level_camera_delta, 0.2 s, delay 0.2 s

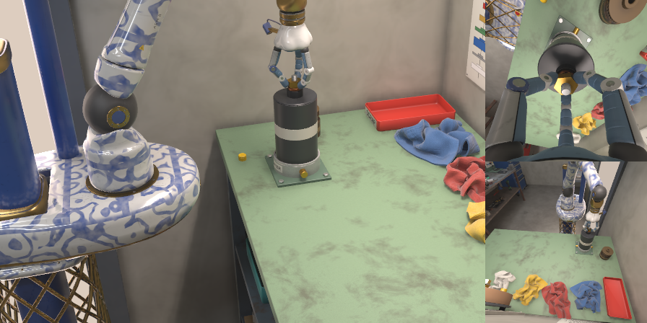R 83 677 1582, 0 100 0, 98 0 18, 27, tips 0 -22 146, 18 10 145, -18 11 146. Base. Camera 926, -3 49 87, 100 7 0

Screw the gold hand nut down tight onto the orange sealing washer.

R499499500500510500485t500522487i471488481m526480480 B500500500
